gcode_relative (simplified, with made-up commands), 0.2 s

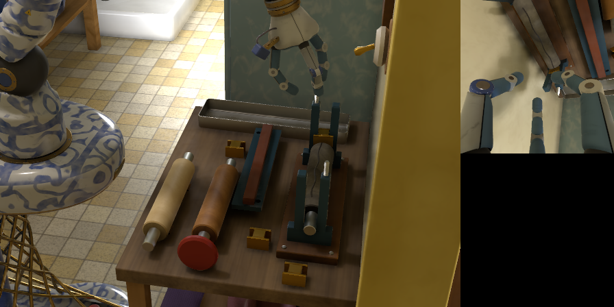R 611 67 247, 35 2 -94, -49 86 -17, 50, tips 0 -33 147, 29 16 147, -28 16 147. Base. Camera 726 -1081 840, -19 82 -55, 97 22 0

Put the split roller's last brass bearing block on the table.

G91 G1 X0.2 Y42.5 Z-7.5 A-0.5 B-1.2 C-0.2 S49.6
